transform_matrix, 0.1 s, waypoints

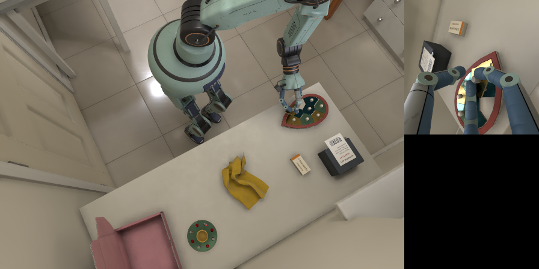R 404 92 852, 64 -46 -62, -50 36 -79, 16, tips 0 -19 147, 12 6 146, -13 6 146. Base. Camera 365 -456 1933, -16 20 -97, 78 63 0
matrix: -0.587 -0.501 0.636 0.404 -0.809 0.360 -0.464 0.092 0.004 -0.787 -0.617 0.852; gripper: 0.016; thumb: 0.000 -0.019 0.147; index: 0.012 0.006 0.146; middle: -0.013 0.006 0.146
base: 0.000 0.000 0.000

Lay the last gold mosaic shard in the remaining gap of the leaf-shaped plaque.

matrix: -0.579 -0.494 0.649 0.405 -0.815 0.368 -0.447 0.122 -0.018 -0.787 -0.616 0.845; gripper: 0.001; thumb: 0.000 -0.019 0.146; index: 0.007 0.006 0.144; middle: -0.009 0.006 0.144
